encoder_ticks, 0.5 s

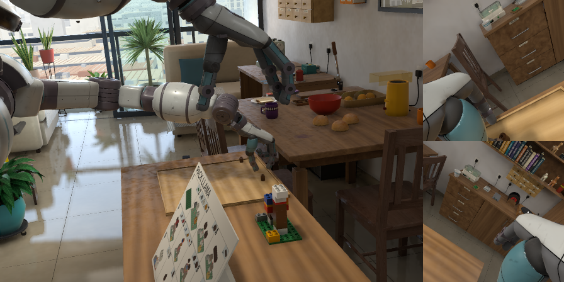R joints 17 123 22 119 102 -58 44, 603 -348 499, 0 0 -100, 100 0 0, 119, tips 21 -14 152, 30 130 154, 6 130 155. L joints 91 56 -79 83 57 -51 40, 860 407 67, 0 -1 -100, -100 -6 0, 14, tips 22 -34 153, 23 -83 155, 8 -54 93. Torso joints 491. Base. Camera 391 -1149 684, 17 94 -30, 98 -21 -7
2237,3450,2297,3402,3205,1392,2545,119,21,-14,152,30,130,154,6,130,155,3079,2682,1145,2989,2694,1471,2501,14,22,-34,153,23,-83,155,8,-54,93,491,0,0,2048

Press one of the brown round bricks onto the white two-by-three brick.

2238,3450,2296,3402,3205,1392,2546,119,21,-14,152,30,130,154,6,130,155,3053,2673,1145,2978,2669,1490,2519,15,22,-34,153,23,-83,155,8,-54,94,491,0,0,2048
